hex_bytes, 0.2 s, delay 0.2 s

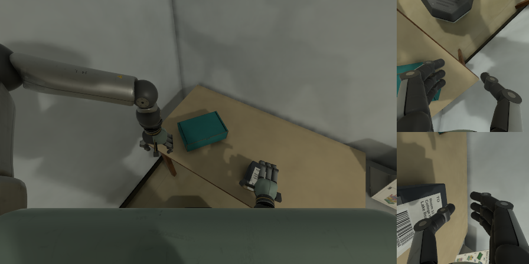R 280 625 214, 32 37 87, 15 -93 34, 30, tips 0 -25 145, 23 23 147, 0 23 147, -23 23 147. L -178 596 304, -10 100 1, -98 -10 -15, 69, tips 0 45 145, 23 -43 146, 0 -42 146, -23 -43 147. Base. Head 0 57. Camera 776, 0 84 54, 100 0 0

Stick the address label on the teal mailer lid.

800800800800800800C358008008008008008008008008008008008007FD8038028008008007268008008008008008008008008008008008006889C4754800800
